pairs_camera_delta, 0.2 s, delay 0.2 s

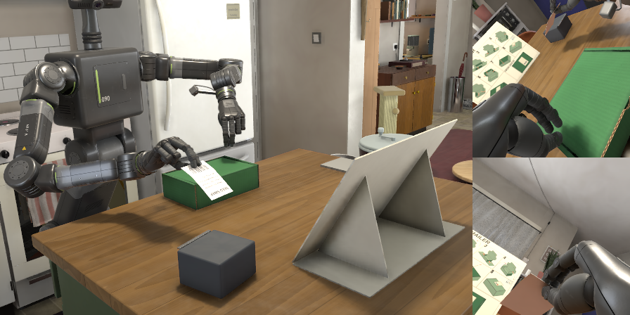R -103 19 1184, 75 45 -48, 22 -86 -46, 0, tips 15 43 123, 24 52 125, 7 52 125, -10 43 56, -22 42 51. L -25 -48 1552, 7 99 15, -19 -14 97, 3, tips 15 -37 124, 24 -56 125, 6 -56 125, -10 -41 66, -21 -39 60. Base. Camera 521, -4 -96 -28

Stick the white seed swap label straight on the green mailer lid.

R: position x=+0 y=-24 z=+98 rotation rx=-0.1 ry=+0.8 rz=+0.2 grip=+1 thumb thumb_x=+6 thumb_y=+32 thumb_z=-18 index index_x=-4 index_y=-17 index_z=-8 middle middle_x=-3 middle_y=-17 middle_z=-10 ring ring_x=+0 ring_y=+0 ring_z=+0 little little_x=+1 little_y=-1 little_z=+1 | L: position x=-2 y=+9 z=-23 rotation rx=+1.4 ry=+6.7 rz=+1.7 grip=-1 thumb thumb_x=+0 thumb_y=-1 thumb_z=-1 index index_x=+0 index_y=+0 index_z=+0 middle middle_x=+0 middle_y=+0 middle_z=+0 ring ring_x=+0 ring_y=+0 ring_z=+0 little little_x=+0 little_y=+0 little_z=+0 | base forward=+0 left=+0 turn_left=+0.0
